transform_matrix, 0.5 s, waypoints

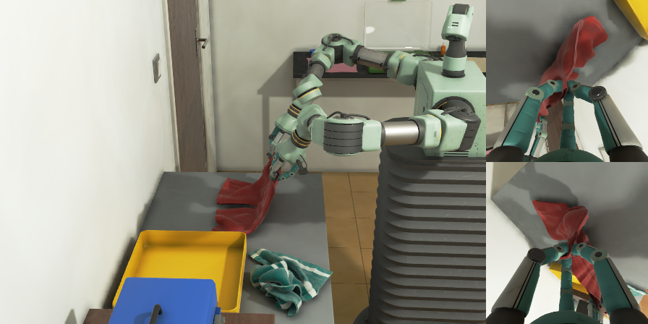R 565 -112 951, 48 17 -86, -60 78 -18, 2, tips 0 -6 147, 5 7 146, -12 6 145. L 547 93 972, 48 -17 -86, 51 85 12, 0, tips 0 6 147, 7 -8 148, -7 0 147. Base. Camera 447 1830 1891, 10 -89 -45, -99 -10 -2
right matrix: -0.640 -0.601 0.479 0.565 -0.603 0.779 0.172 -0.112 -0.476 -0.179 -0.861 0.951; gripper: 0.002; thumb: 0.000 -0.006 0.147; index: 0.005 0.007 0.146; middle: -0.012 0.006 0.145
left matrix: -0.713 0.506 0.485 0.547 0.492 0.854 -0.168 0.093 -0.499 0.119 -0.858 0.972; gripper: 0.000; thumb: 0.000 0.006 0.147; index: 0.007 -0.008 0.148; middle: -0.007 0.000 0.147
base: 0.000 0.000 0.000

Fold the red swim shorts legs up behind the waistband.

right matrix: -0.662 -0.609 0.438 0.521 -0.604 0.779 0.171 -0.112 -0.445 -0.151 -0.883 0.908; gripper: 0.036; thumb: 0.000 0.023 0.125; index: -0.026 -0.015 0.115; middle: 0.021 -0.012 0.117
left matrix: -0.736 0.510 0.445 0.499 0.491 0.855 -0.168 0.094 -0.466 0.096 -0.880 0.927; gripper: 0.045; thumb: 0.000 -0.024 0.125; index: -0.029 0.017 0.113; middle: 0.030 0.017 0.112
